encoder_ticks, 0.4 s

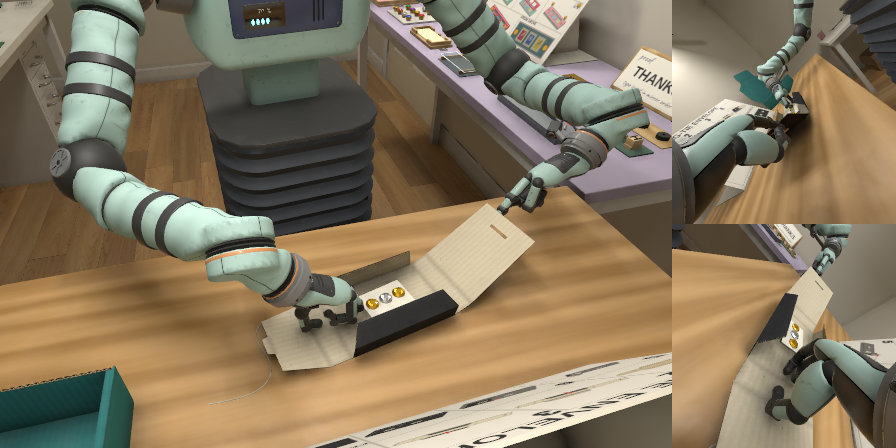R joints 45 28 -37 80 94 -82 -25, 498 -67 778, 0 0 -100, 10 100 0, 10, tips 14 23 90, 15 55 91, 5 37 63. L joints 15 41 1 96 121 -92 -39, 441 270 834, 10 -33 -94, -27 90 -34, 0, tips 28 -65 79, 24 -93 102, 5 -34 54. Torso joints 238. Base. Camera 889 -181 1290, -74 24 -63, 32 95 -2
2560,2365,1625,2962,3121,1121,1759,10,14,23,90,15,55,91,5,37,63,2217,2517,2063,3136,3427,998,1600,0,28,-65,79,24,-93,102,5,-34,54,238,0,0,2048

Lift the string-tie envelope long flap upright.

2557,2364,1626,2958,3120,1122,1754,10,14,24,91,14,57,93,5,37,63,2265,2506,2024,3231,3370,1026,1731,0,28,-65,79,24,-94,102,5,-34,54,238,0,0,2048
